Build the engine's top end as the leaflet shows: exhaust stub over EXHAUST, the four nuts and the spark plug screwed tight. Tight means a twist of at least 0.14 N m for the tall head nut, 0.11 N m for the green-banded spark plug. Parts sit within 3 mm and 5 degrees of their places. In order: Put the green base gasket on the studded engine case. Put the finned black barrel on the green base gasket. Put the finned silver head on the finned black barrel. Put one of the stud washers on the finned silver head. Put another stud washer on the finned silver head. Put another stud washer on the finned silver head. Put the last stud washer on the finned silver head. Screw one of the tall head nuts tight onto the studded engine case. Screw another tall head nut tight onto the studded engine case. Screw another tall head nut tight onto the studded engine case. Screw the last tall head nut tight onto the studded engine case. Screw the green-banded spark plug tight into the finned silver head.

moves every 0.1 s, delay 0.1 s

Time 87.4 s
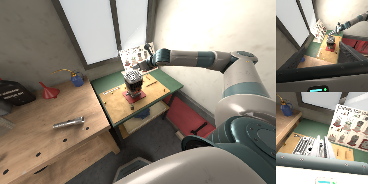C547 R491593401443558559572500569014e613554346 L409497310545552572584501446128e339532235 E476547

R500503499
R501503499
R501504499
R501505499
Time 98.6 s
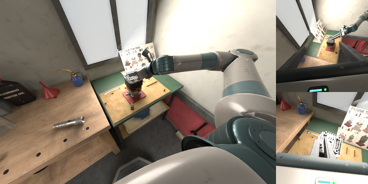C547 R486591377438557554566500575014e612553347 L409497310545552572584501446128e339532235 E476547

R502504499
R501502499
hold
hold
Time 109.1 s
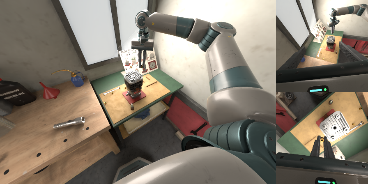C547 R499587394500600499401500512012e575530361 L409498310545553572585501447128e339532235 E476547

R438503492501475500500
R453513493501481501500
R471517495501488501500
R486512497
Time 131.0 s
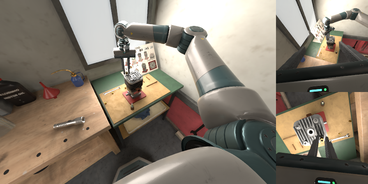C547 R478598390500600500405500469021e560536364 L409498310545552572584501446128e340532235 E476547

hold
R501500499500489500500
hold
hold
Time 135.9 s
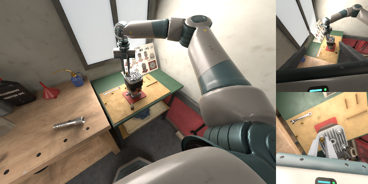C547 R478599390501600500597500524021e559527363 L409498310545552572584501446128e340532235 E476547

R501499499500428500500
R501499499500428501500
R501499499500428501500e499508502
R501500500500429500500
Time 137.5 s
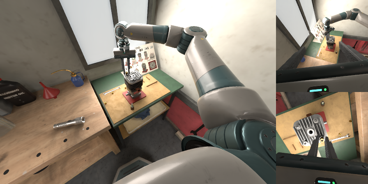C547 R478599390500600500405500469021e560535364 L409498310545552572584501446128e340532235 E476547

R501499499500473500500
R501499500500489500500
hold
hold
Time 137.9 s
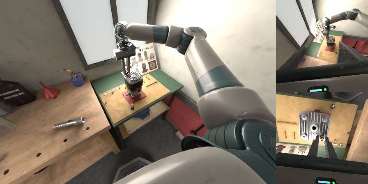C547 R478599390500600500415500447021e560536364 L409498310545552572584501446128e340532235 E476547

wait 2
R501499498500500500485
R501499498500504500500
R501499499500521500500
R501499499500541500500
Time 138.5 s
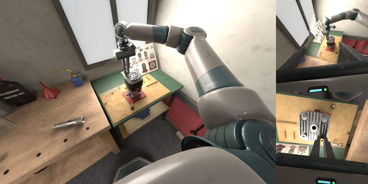C547 R478599390500600500414500449012e560536364 L409498310545552572584501446128e340532235 E476547

R501499499500556500500
R501499499500563500500
R501499499500566500500e498493499
R501499499500567500500
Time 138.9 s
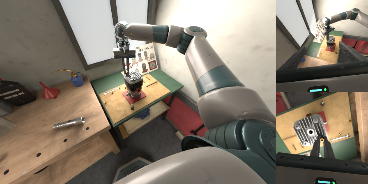C547 R478599390500600500400500507012e560535364 L409498310545552572584501446128e340532235 E476547

R501500499500567500500
R501500499500566500500
R501500499500566500500
R501500499500566500500
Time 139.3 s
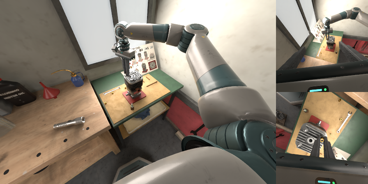C547 R478599390500600500425500567012e560533364 L409498310545552572584501446128e340532235 E476547

R501500499500567500500e497494499
R501500499500567500500
R501500499500567500500
R501500499500564500500
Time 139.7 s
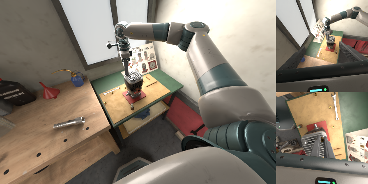C547 R478599390500600500500500600012e560530363 L409498310545552572584501446128e340532235 E476547

R501500499500553500500
R501500499500539500500
R501500499500529500500
R501500500500524500500
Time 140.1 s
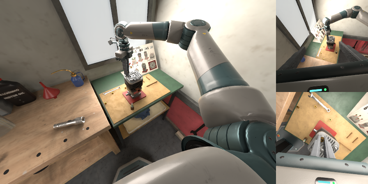C547 R478599390500600500554500584012e559529363 L409498310545552572584501446128e340532235 E476547

R501500500500523500500
R501500500500522500500e496497500
R501500499500522500500
R501500499500522500500
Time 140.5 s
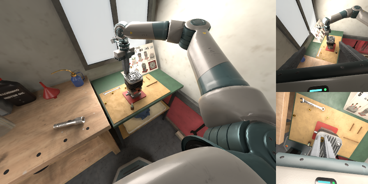C547 R478599390500600500574500567012e559528363 L409498310545552572584501446128e340532235 E476547

R501500499500522500500
R501499499500498500500
hold
hold
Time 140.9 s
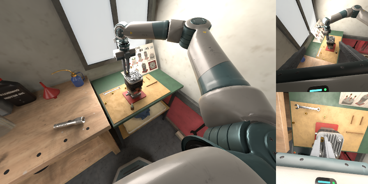C547 R478599390500600500583500556012e559528363 L409498310545552572584501446128e340532235 E476547

hold
hold
R501499499500499500514
R501499499500500500509
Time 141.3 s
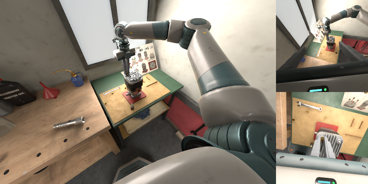C547 R478599390500600500579500561012e559529363 L409498310545552572584501446128e340532235 E476547

hold
hold
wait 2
R501498499
R501497499
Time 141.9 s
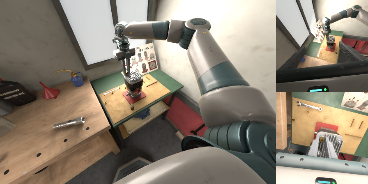C547 R478599390500600500579500561021e559529363 L409498310545552572584501446128e340532235 E476547

hold
hold
hold
R501499500500500500485
R501499500500503500500
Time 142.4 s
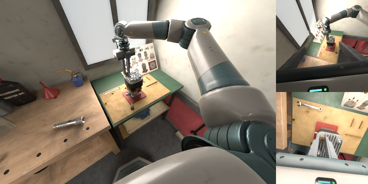C547 R478598390500600500579500561021e559528363 L409498310545552572584501446128e340532235 E476547

R501500499500520500500
R501500499500539500500
R501500499500554500500
R501500499500560500500e496494499
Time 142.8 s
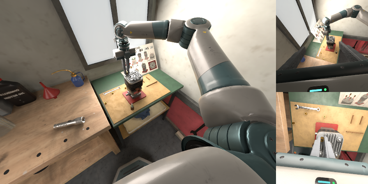C547 R478598390500600500592500539012e559528363 L409498310545552572584501446128e340532235 E476547

R501500499500563500500
R501500499500562500500
R501500499500552500500
R501500499500541500500
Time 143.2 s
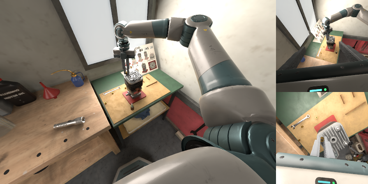C547 R478599390500600500596500471012e559525362 L409498310545552572584501446128e340532235 E476547

R501500499500532500500
R501500499500527500500
R501500499500521500500e497496499
R501500499500516500500
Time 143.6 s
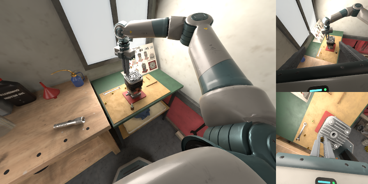C547 R478599390500600500578500438012e558524362 L409498310545552572584501446128e339533235 E476547

R501500499500512500500
R501500499500510500500
R501500499500509500500
R501499499500499500500
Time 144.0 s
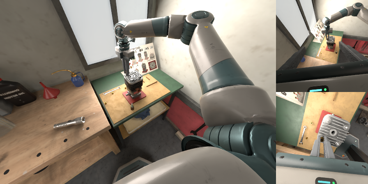C547 R478599390500600500570500429012e558523362 L409498310545552572584501446128e339532235 E476547

hold
hold
hold
hold
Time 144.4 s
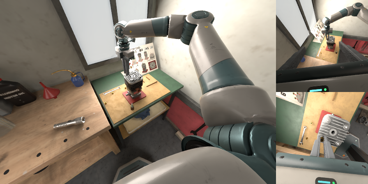C547 R478598390500600500570500429012e558523362 L409498310545552572584501446128e340532235 E476547

R501499500500501500500
R501499500500502500500
hold
R501499499500502500500
hold
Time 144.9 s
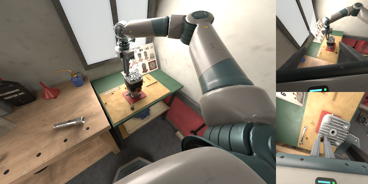C547 R478599390500600500570500428012e558523362 L409498310545552572584501446128e340532235 E476547

hold
hold
R501499499500503500500
R501499499500506500500
hold
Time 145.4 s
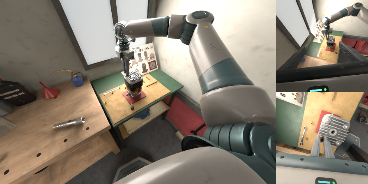C547 R478599390500600500567500426012e558523362 L409498310545552572584501446128e340532235 E476547

hold
hold
hold
R501499499500509500500
R501499499500516500500
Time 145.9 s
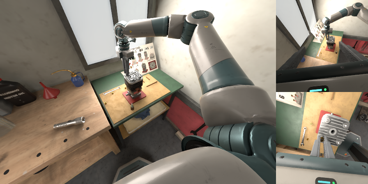C547 R478599390500600500565500424012e558523362 L409498310545552572584501446128e340532235 E476547

R501499499500515500500
R501499499500510500500
hold
hold
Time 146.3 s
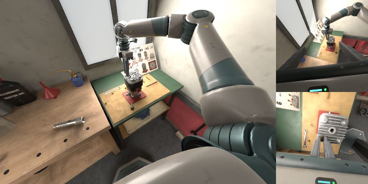C547 R478599390500600500554500416012e558522362 L409498310545552572584501446128e340532235 E476547

hold
hold
R501499499500500500515
R501499499500500500509
hold
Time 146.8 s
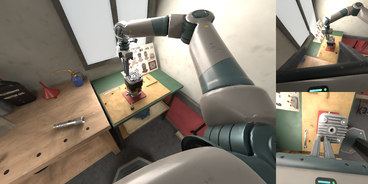C547 R478598390500600500553500415027e558522362 L409498310545552572584501446128e340532235 E476547

hold
R500492499500499500500
R499478498500497500500
R490469493500488501500
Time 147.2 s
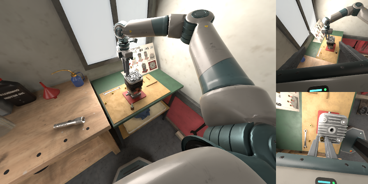C547 R478597390501600500554499416021e558521361 L409498310545552572584501446128e340532235 E476547

R478469486500474501500
R469481480500461500500
R465498479500453500500
R466514479500450500500
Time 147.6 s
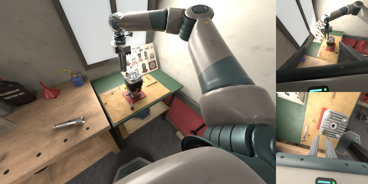C547 R471589386500600500576500435021e551519361 L409498310545552572584501447128e339532235 E476547

R468526481500449500500
R470532482500449501500e472521504
R472537482500449501500
R473539482500449501500
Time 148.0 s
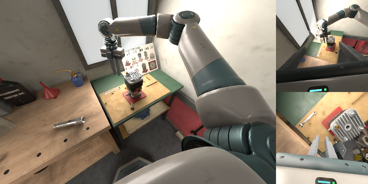C547 R460597380500600499599500487021e542525362 L409498310545552572584501446128e340532235 E476547

R473541482500449501500
R473543483500449501500
R473544484500449501500
R473544484501449501500
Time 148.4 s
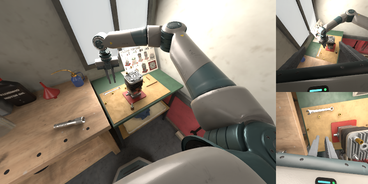C547 R451611374500600499590500543021e534535363 L409498310545552572584501447128e340533235 E476547

R474544484501449501500
R474544483500449501500
R474544483500449500500
R474545483500449500500
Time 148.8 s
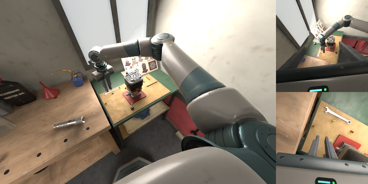C547 R442626369500600499552500586021e524545362 L409498310545552572584501447128e340532235 E476547

R474545484500450501500
R478546486500457501500
R484546489501467501500
R490539493501478501500
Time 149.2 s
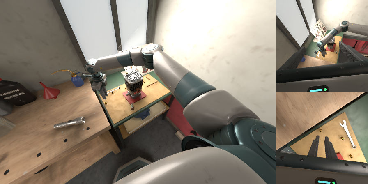C547 R433641365501600499501501600021e516556359 L409498310545552572584501447128e340532235 E476547

R496524496
hold
hold
R501500499
